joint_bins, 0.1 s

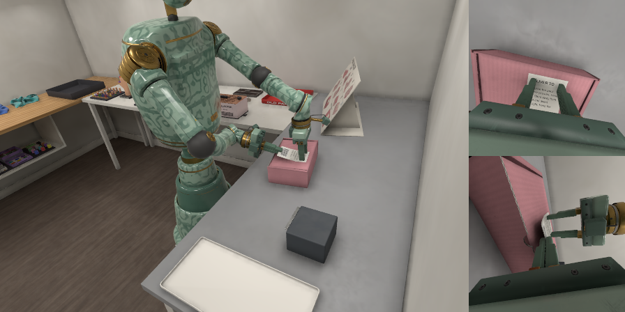R joints 47 14 -108 95 3 -116 57, 428 -23 92, 97 -1 -26, 26 1 97, 0. L joints 59 -6 -62 51 74 -105 82, 523 -23 88, 5 0 -100, -1 -100 0, 42. Torso joints 382. Base. Camera 690 -937 671, -39 76 -52, 92 38 -13

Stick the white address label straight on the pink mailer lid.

128 128 128 128 128 128 128 0 128 128 128 128 128 128 128 99 128 128 128 128
